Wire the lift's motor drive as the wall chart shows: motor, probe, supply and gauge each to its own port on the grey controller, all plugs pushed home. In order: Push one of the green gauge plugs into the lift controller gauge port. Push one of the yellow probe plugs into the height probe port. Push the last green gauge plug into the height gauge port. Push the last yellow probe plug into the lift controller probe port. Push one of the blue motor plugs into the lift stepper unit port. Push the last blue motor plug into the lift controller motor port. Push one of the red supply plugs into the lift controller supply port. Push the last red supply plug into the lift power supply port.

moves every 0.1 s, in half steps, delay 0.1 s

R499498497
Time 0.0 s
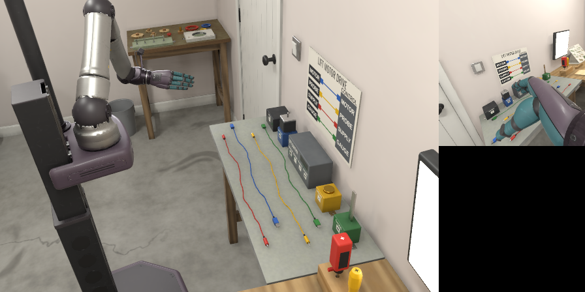C534 R446678643572550549567468433096t515488623i521606624m504606625r487607622l472604602e390588590

B503502498
B512506492
B525512485
B538517478
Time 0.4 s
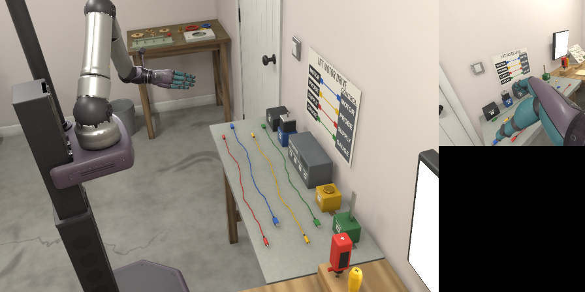C534 R451678644573550547566468432096t515488623i521606624m504606625r487607622l472604602e395588594

B548521472
B555524467
B559526465
B559526465
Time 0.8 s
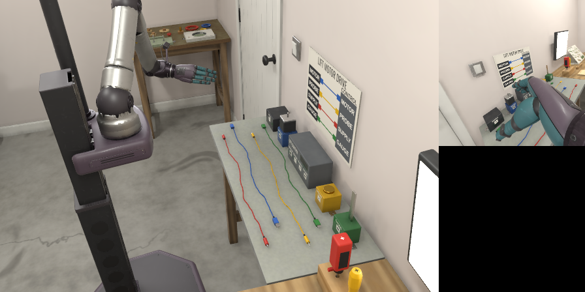C534 R474678653576550541560468427096t515488623i521606624m504606625r487607622l472604602e411588605

B557525466
B551522469
B543519474
B532514481
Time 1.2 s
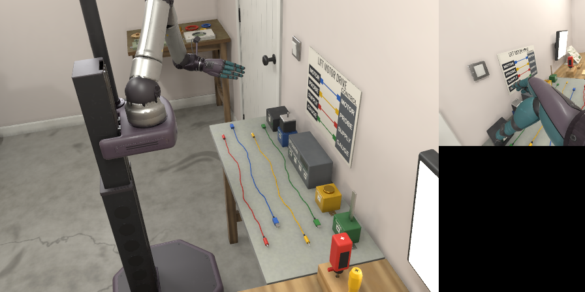C534 R504679662580550534553468422096t515488623i521606624m504606625r487607622l472604602e437588619

B519509488
hold
hold
hold
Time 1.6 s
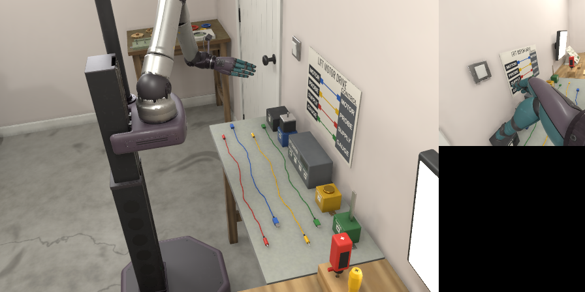C534 R513678663581550532551468420096t515488623i521606624m504606625r487607622l472604602e447588624

hold
hold
hold
hold
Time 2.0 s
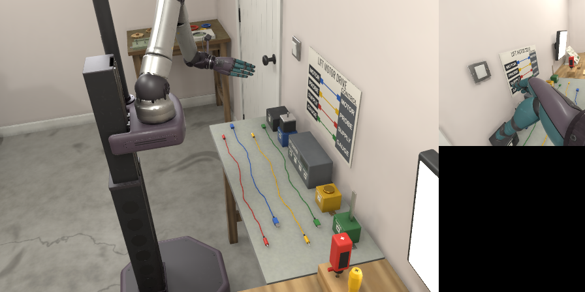C534 R513678663581550532551468420096t515488623i521606624m504606625r487607622l472604602e447588624

hold
hold
Ri499500500m500490500r500497501
Ri497500500m500466493r500476499l501488505
Ri495500500m501446471r501442481l504457504
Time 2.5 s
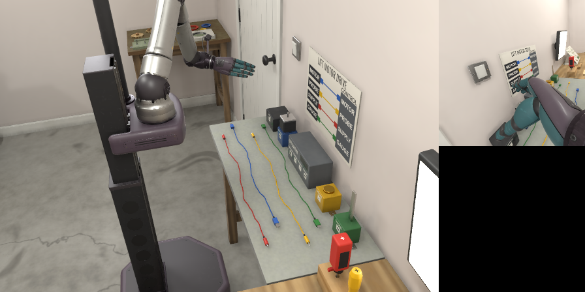C534 R513678663581550532551468420096t515488623i520606624m504591624r487598623l472601604e447588624

Ri495500500m502453457r502441455l507438480
Rm501475463r502465451l505452456
Rr501491469l502480458
Rm501498493r501499490l501499479
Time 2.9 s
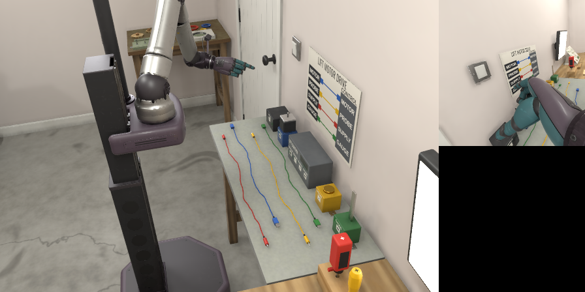C534 R512678663581550532551468420072t515488623i515605624m506544579r489540572l478537568e447588624

Rm501500495r501500498l501501495
Rm500500496r500500498l501500498
Rr500500498
Rr500500498l500500498
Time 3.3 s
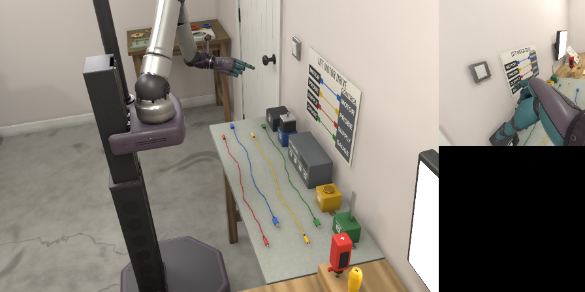C534 R513678663581550532551468420072t515488623i515605624m506543574r490539569l479538561e447588624

Rr500500498
hold
Rl500501499
Rr500501499
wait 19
R506502476500502500500t500508502i500486502
R515508451501504503500t500512501i500483498
R526516418500506504500t500512501i500485496
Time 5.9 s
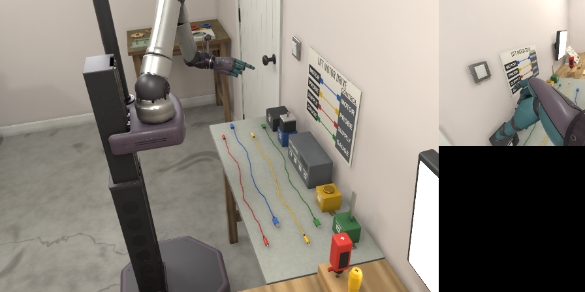C534 R513679662581550531551468420063t515492624i515596625m506543574r490540566l479539559e447588624

R535524394501510507500t500510498i501487484
R541530377500512509500t500509492i501490485
R544536367501514510500t500512485i500497492
R545540365501516512500t501510487
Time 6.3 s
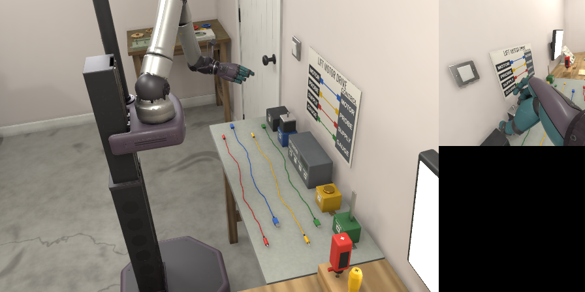C534 R518683646580553528548470417038t516508620i516578609m506543574r490540566l479539559e452586620

R544544364501518512500t500508500i501494497m500500499r500500499l500500499
R544546364500518513500t499498502i500498498m501500500r500500499l501500500
R544550364501518514500t499500497i500501500r499500500
R544552364501518514500t500508493i501495499m500500498r500500499l500500499e550514488
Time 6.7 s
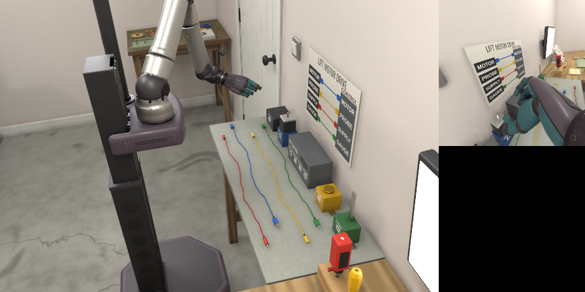C534 R526690625579558521542473413031t516514614i516576608m506543574r490540566l479539559e459586617

R544552364501518514500t500501495i500501500m499500500r500500501l500500501
R543554366501520514500t500502498i500498498r501500500l500499500
R543554366501520514500t500497499i499504500r500500501l500500501
R543556366503520515500
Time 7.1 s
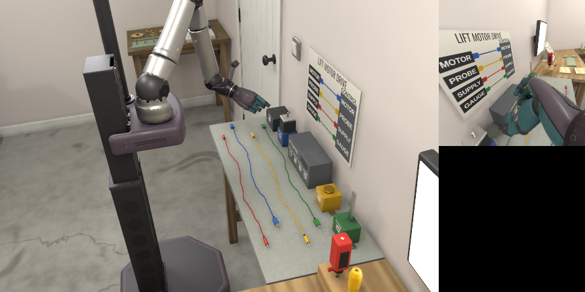C534 R532698606576563515536477410027t515518608i516576607m506543574r490540566l479539559e465588615

R543556366504518514500
R542558368504518514500
R542558368504518514500
R543558369503520515500
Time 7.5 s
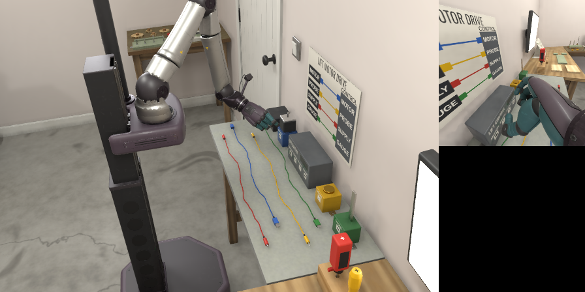C534 R539707585573568508528481406029t516517607i516578607m506543574r490540566l478539560e477593612

R543558369503520515500
R543560369503520515500
R542560368506518514500
R543560366506518514500e569548439
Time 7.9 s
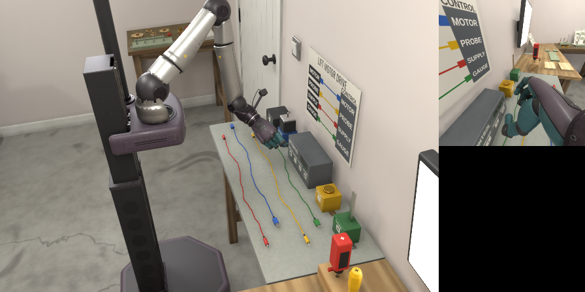C534 R546718563567574501519485403029t516517607i516578607m506543574r490540566l478539560e492602602

R543560366506518514500
R542560368506518514500
R543560369506520514500
R543558369509520514500
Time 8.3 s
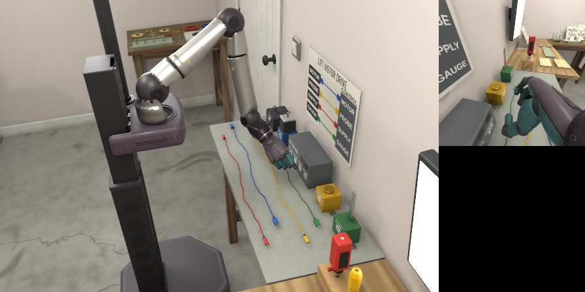C534 R552727544561579498511489401029t516517607i516578607m506543574r490540566l478539560e500608594

R543560369509520514500
R542560368509518514500
R542562371508518515500
R541562374508518515500
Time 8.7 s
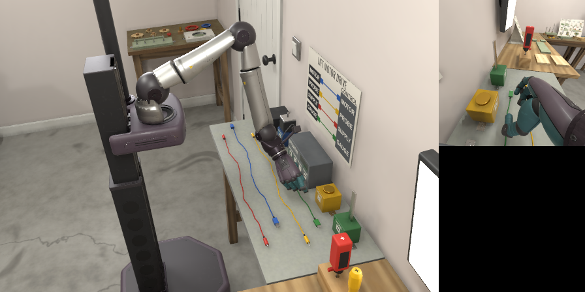C534 R559737524555583495501494400029t516517607i516578607m506543574r490540566l478539560e508616582

R538560384509518514500
R531556408509516512500
R523548433509514509500
R514534462e511532458
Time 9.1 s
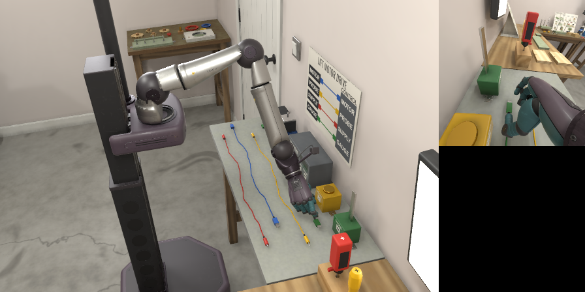C534 R565747505548588494491498400029t516517607i516578607m506543574r490540566l478539560e513629574

R504518480503506504500e505514473
Re503508490
hold
hold
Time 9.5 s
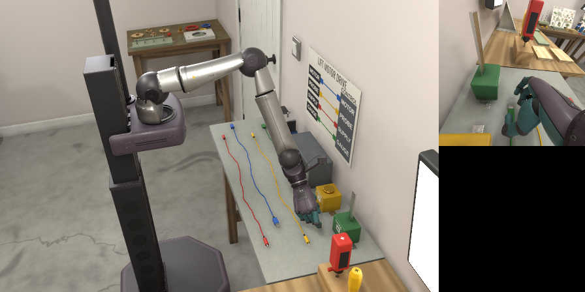C534 R567751500545589495487500401029t516517607i516578607m506543574r490540566l478539560e515633569

hold
R503506504
R506514506500498500500
R508526507
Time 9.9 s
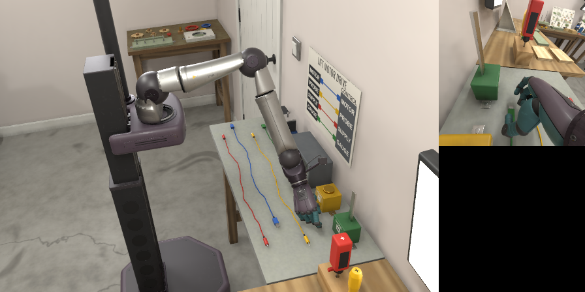C534 R567752500545589494487500401029t516517607i516578607m506543574r490540566l478539560e515633569

R506534506
R504536505
R501532503
R491522500498504499500
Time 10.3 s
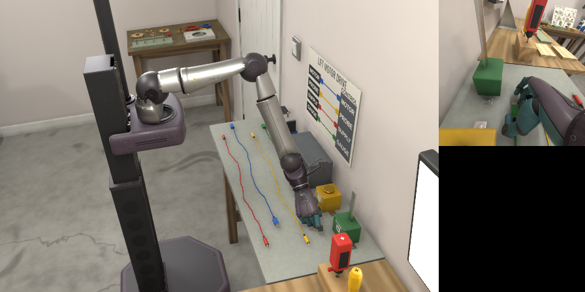C534 R568757501545589495488500401029t516517607i516578607m506543574r490540566l478539560e516638568

R481510497498506499500
R471504496500512500500
R464500494500514500500
R460498494500516500500
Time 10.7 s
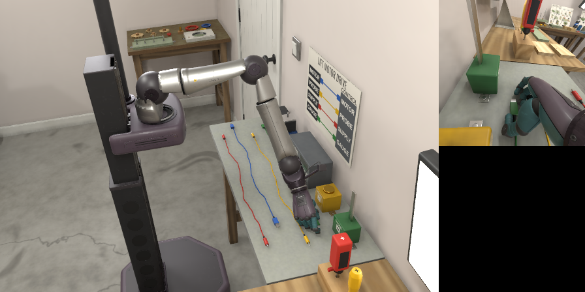C534 R566759501545589493484500401029t516517607i516578607m506543574r490540566l478539560e516639568

R458498493500518500500
R460498494500518500500
R462498495500518500500t501506499i501495500
R472490496500526500500
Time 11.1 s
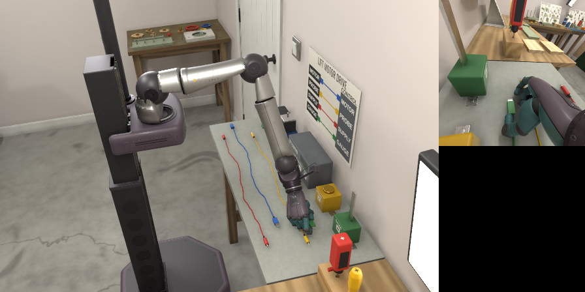C534 R559759499544589488474500404028t516518607i516577607m506543574r490540566l478539560e516637567

R483482502500534500500i501495500
R494478506500540500500i500495500
R498482508500544500500t500501500
R501486507502546501500t500501500
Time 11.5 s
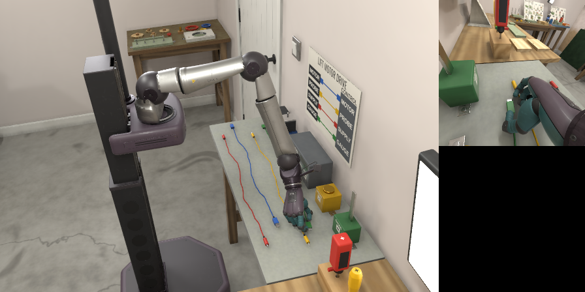C534 R557756500541589479456500410019t517523606i517570607m506543574r490540566l478539560e515633561

R498492508502546501500t500499500i500498500
R499494506502546501500t500504499i501493498m501500498r500500498l501500498
R498496508502546501500t500501500i500498500m501500500r500500499l501500500
R500496509500546500500i500502500m500500501e501526480
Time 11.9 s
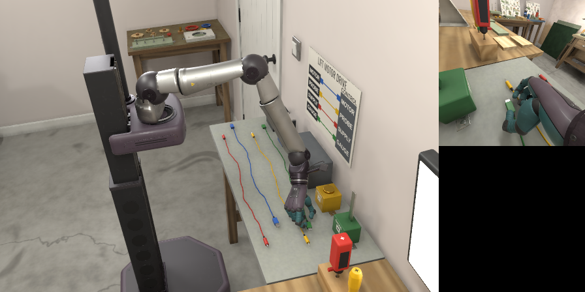C534 R557755500534589470435500424015t517525606i518565607m507543573r490540565l479539559e515634555

R500498509500546500500i499504501r500500501l500500501e502532483
R501498507500544500500e503536486
R499500506502540501500
R498500504502528501500
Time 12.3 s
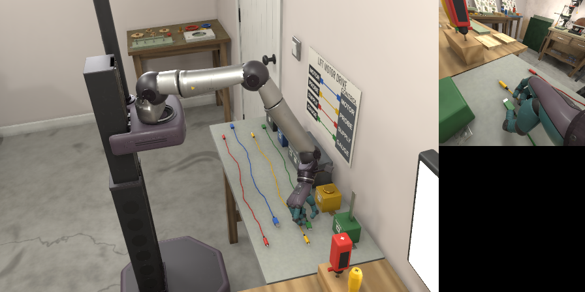C534 R557755501526589463418500442017t517524606i517569608m506543574r490540566l479539560e515639552

R498500504t500501500
hold
hold
hold
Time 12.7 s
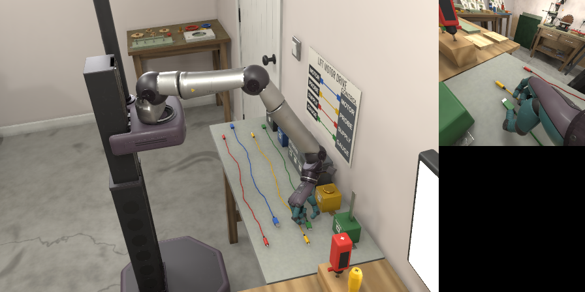C534 R557755502523590462415500448017t517525606i517569608m506543574r490540566l479539560e515641551

hold
hold
R496498498
R496496498
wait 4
R500500500
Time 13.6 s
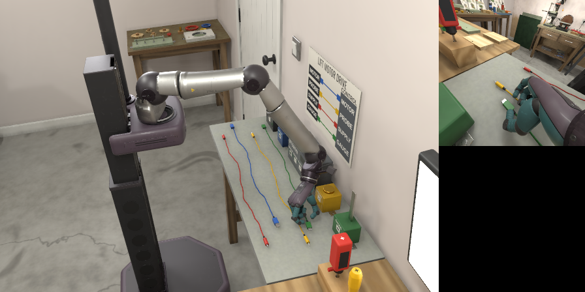C534 R557755501523590462415500448017t517525606i517569608m506543574r490540566l479539560e515640551

R502502496498498499500
R503506495
R504508493
R503510495500498500500
R500510496
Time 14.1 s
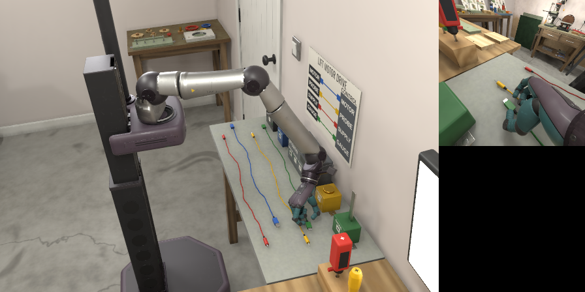C534 R557756501523589462415500447017t517525606i517569608m506543574r490540566l479539560e515642551

R498512499
R498512499
R497512501
R500510500
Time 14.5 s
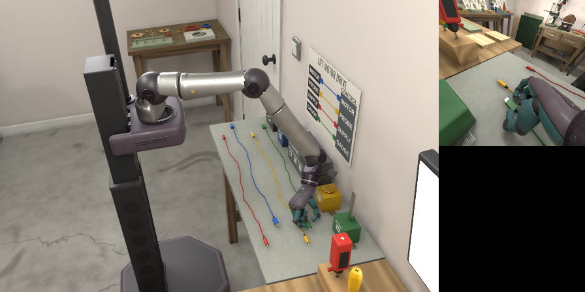C534 R558758500524589462415500447017t517525606i517569608m506543574r490540566l479539560e515644550

R497508501
R499508502
R497508501
R500508500
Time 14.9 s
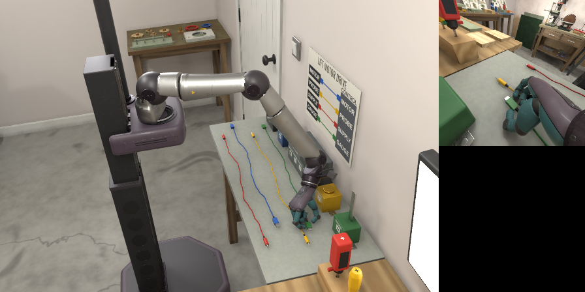C534 R558759500524589462415500447017t517525606i517569608m506543574r490540566l479539560e515646550

R498508499
R498508499
R498498499
Rt500499501
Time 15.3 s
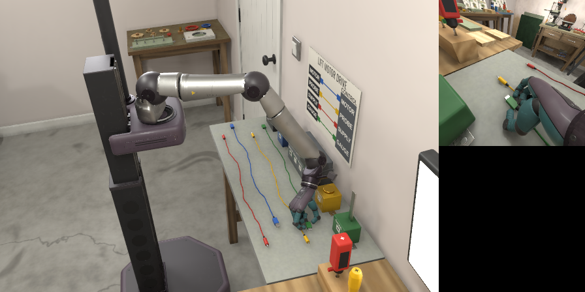C534 R558760500524589462415500447016t517525606i517569607m506543574r490540566l479539560e515646550

hold
hold
hold
hold
